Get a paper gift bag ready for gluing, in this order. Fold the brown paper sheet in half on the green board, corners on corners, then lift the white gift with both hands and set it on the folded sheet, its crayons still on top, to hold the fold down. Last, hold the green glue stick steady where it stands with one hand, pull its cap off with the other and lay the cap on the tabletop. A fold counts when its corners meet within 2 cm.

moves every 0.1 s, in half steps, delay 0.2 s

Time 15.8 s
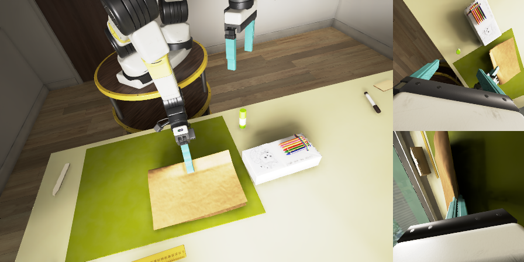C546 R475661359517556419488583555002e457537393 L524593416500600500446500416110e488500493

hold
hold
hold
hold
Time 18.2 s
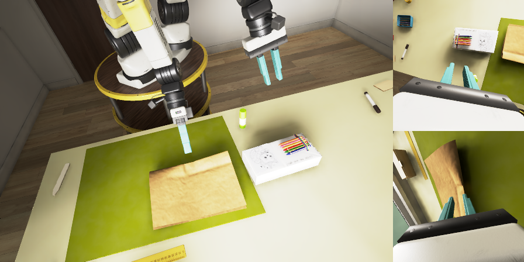C546 R475647372512581443483559579026e443507415 L550609402528594481405526484027e496506487

R541456494 L542524477495546480500
R549464491499498498500 L541524475496546482500
R553474487495496498500 L542524477496544482500
R556484483492496497500 L540526477495544480500
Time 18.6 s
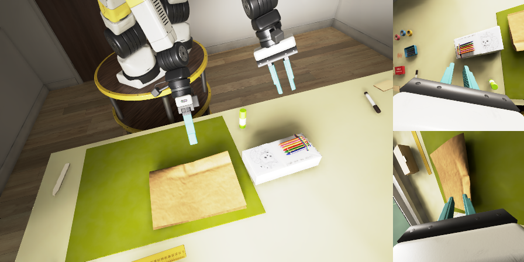C546 R482636371511583446483556581026e441499426 L559615396532589468409539517027e503510487

R559492484490496498500 L540526477494544481500
R561494484490498498500 L540526477494544483500
R561496484492498497500 L540524477496544482500
R559498484492496497500 L538524476496544482500
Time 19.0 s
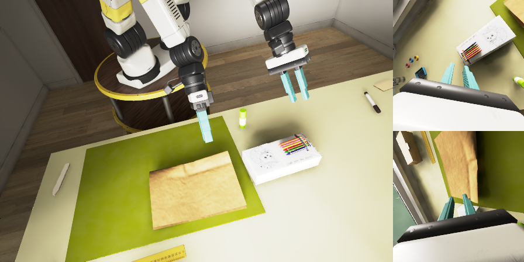C546 R494632368514580442481560578026e446501427 L568621391531583455426551544027e514516488

R556504483492496497500 L535526475496544482500
R554512480492496497500 L536528477496546482500
R544522480493498499500 L531530477494546481500
R529528482 L528534479494542483500
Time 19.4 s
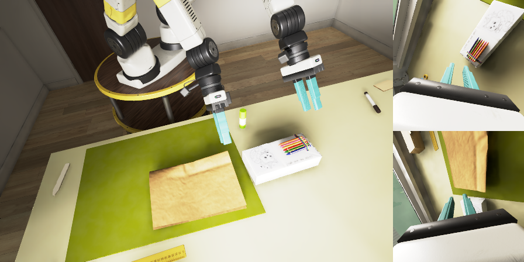C546 R508633364517576438481565574026e454505424 L577627385525579443453561564027e530528493

R517534484499498498500 L522546477497526488500
R508536483 L520556476
R503532488499500498500 L509554476
R501524493 L504542485
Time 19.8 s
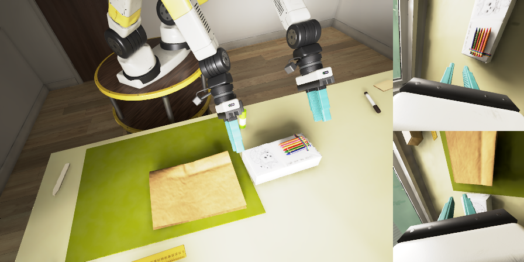C546 R516639359518574436480567572026e462512419 L584636380517575436480567572027e544546498

R498512496 L499522494
hold
R499498503 L498498501
hold
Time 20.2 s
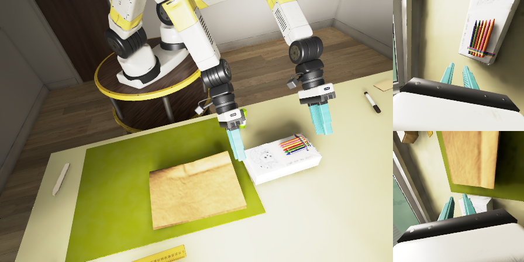C546 R516645357519574436481567572026e464516416 L586645376517574435481567572027e546555494

R501502502 L499500503
R500514500 L498512501
R499530498 L496530502
R503546501 L494546501
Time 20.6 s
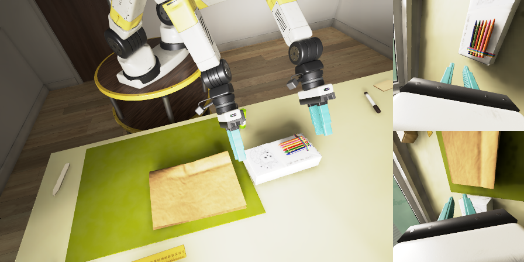C546 R517646357519574436481567572026e465516415 L586646376517574435481567572027e546555493

R506554504 L491554500
R506552504e524548471 L491550500
R506544504e520544476 L489544500
R508530503 L488528499
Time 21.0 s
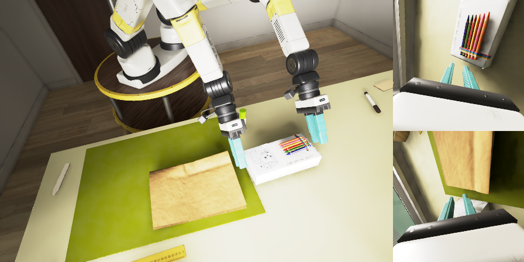C546 R518656357519574436481567572026e469524411 L585657375517574435480567572027e546560491

R513518505 L486518498
R512506508 L485508500
R511500506 L485500500
R511498506 L486496498
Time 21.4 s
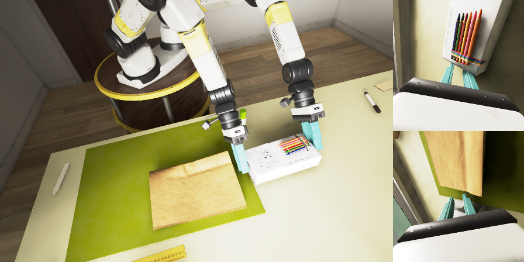C546 R520663358519574436481567572026e473530408 L583663374517574435480567572027e545563488

R513498505 L486498498
L483498497
R511496506 L482496495
R511490506 L482490495
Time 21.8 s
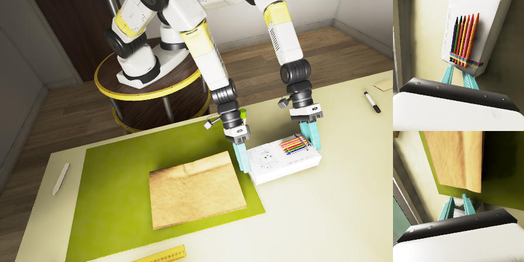C546 R521663358518574436480567572026e474531408 L582663375517574435481567572027e544561487

R511480506 L483480497
R511468506 L483470497
R511464506 L483466497499502503500
R511474506 L483478497
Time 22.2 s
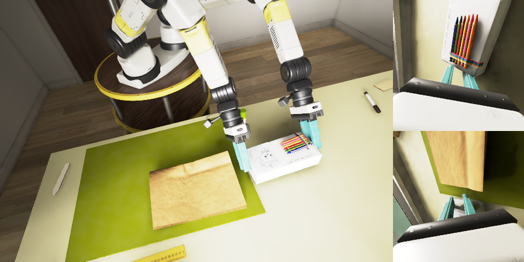C546 R521661358519574436480567571026e473530409 L582660375518574435481567572027e544560487

R511488506
L482496495
hold
R510492507 L480494496
R502480505 L475484494
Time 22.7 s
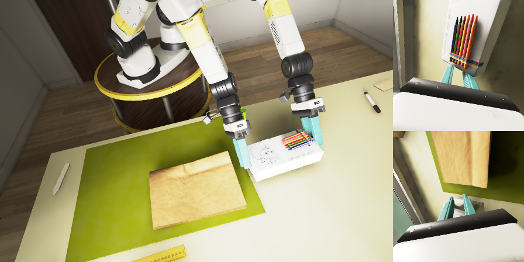C546 R521657358519574436480567571026e472526411 L582657374517574435481567572027e544558488

R495468502 L465470491
R483456497 L455458487
R472452495 L445454485
R459454492499502498500 L432454480
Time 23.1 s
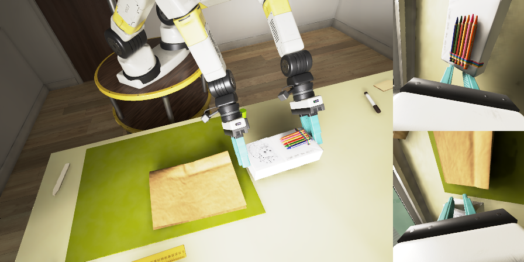C546 R519654357519574436480567571026e469523412 L580654374517574435481567572027e543554488

R449462488 L421462476
R437472487502504499500 L411474472501504502500
R430482486 L405482470
R429490484499504498500 L402490472498504501500
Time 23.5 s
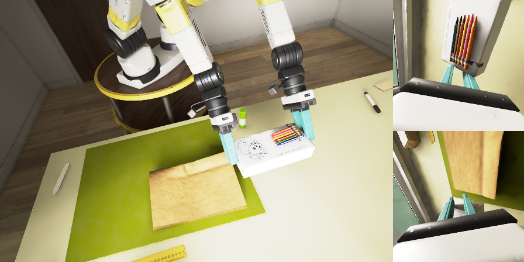C546 R510646355518574435480567571026e460515413 L571645371517574435481567572027e535543484

R426494483 L399494471
R426496483 L399496471
R425496485500504500500 L399496471501504502500
R427498485 L401496470
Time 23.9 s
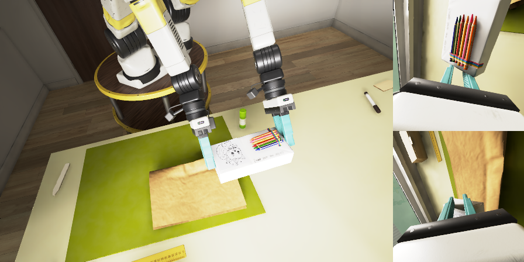C546 R491643350517574435482567572026e449511411 L552643365516574435483567572027e521535474

R427498485 L402498472499504503500
R425498484499504498500 L399498471
R427498485 L402500472
R432504485 L405504475498504501500
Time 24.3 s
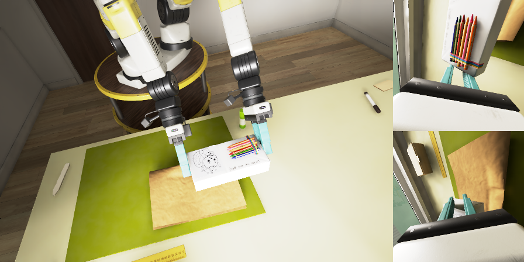C546 R473643345516574435482567572026e437510409 L534643359514574435484567573027e505531465

R437512487499502498500 L412510476
R447522489 L422522478
R459532492500502500500 L433532482501502502500
R476538495500502500500 L450538487
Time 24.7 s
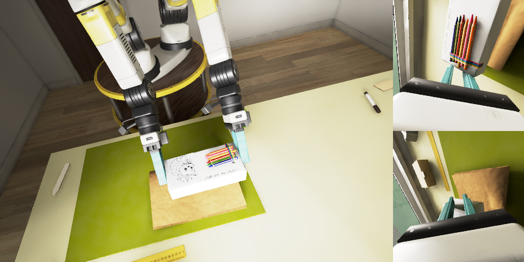C546 R456645340515574435484567572026e426510406 L517645353513574434485567573027e490531458

R488540499 L464540492
R499540503 L472538497
R506536504 L479534498
R509526505 L484526498
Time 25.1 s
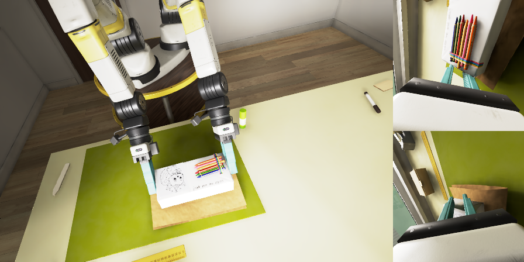C546 R447653338514574435484567573026e422517399 L509653351513575435485567573027e482536452

R511516504 L484518498
R511512504 L484512498
R511508504 L483508497
R509504505
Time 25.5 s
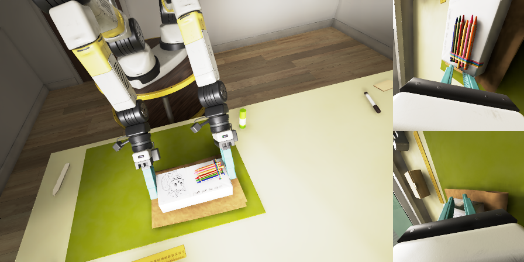C546 R447660338514574435484567573026e423523394 L508660351513575435485567573027e480541449

hold
hold
hold
hold
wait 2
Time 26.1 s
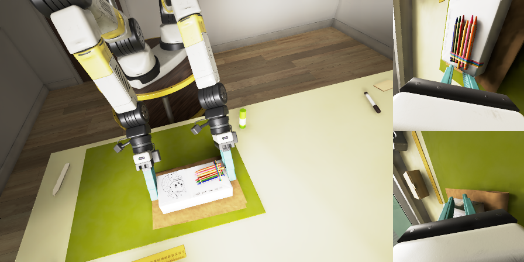C546 R447661338514574434484567572026e423524392 L508661351513575435485567573027e480542448

hold
hold
hold
hold
hold
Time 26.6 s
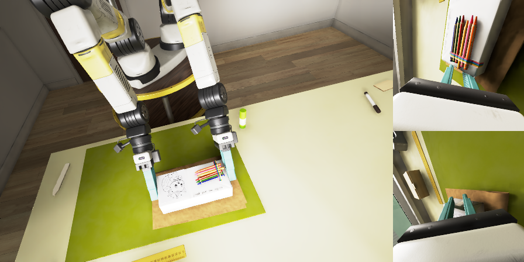C546 R447661338514574434484567572026e423524392 L508661351513575435485567573027e480542448

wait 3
R503498503 L492498501
R495498502 L501498502
R484494498 L511496504
R475490498 L521490508
R473474499 L524472509
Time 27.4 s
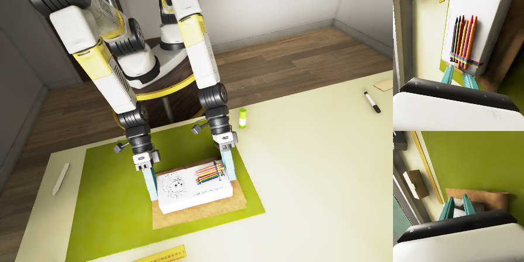C546 R447661338515574435484567572026e422524392 L508661351512574434485567573027e481542448

R475456498 L524456509
R485442500 L513446509499498503500
R492434501 L507440510499496507500
R501418506 L503424512498496510500
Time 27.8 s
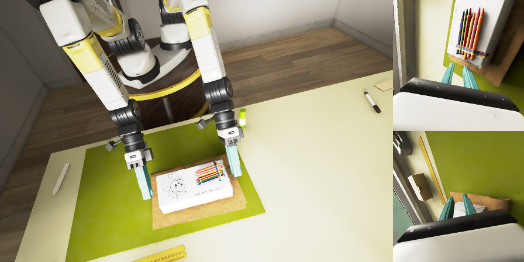C546 R441656337515574435485567573026e418519396 L513656352512574434485567573027e486538452

R511408515502500499534 L506412517497494512540
R537424538513492499500 L508412532497492517540
R562450560522484501500 L510424551497490519540
R575476569525480502500 L514450570495486524539
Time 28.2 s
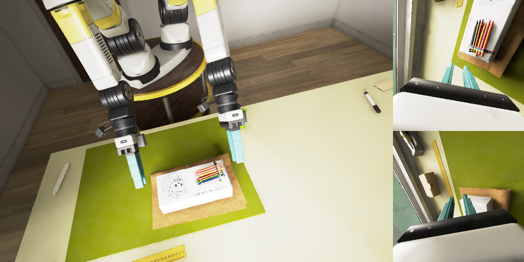C546 R441642338515574435485567573026e417506411 L514642354510574434479567571027e494528462

R581492573526482499500 L515476586494484531500
R582498575526482499500 L518490593494484531500
R583496577527480501500 L519494595495486528500
R581496577527482501500 L516498594496486530500
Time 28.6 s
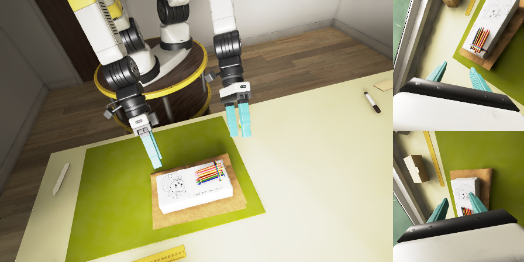C546 R457632353522585452475553581060e421498424 L518628368503573432458563565067e507518479

R581496577524482500500 L517498596494484531500
R580496576524482500500 L517496596494484531500
R580496576526482499500 L517498596494484531500
R581496577526482499500 L519502595493484534500
